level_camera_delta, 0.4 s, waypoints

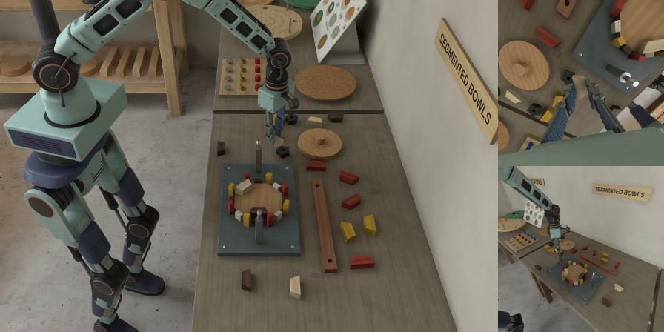R 75 936 1117, 0 100 0, -66 0 -75, 24. Base. Camera 1042, 0 69 72, 100 0 0

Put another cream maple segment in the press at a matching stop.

R532478416500505500488
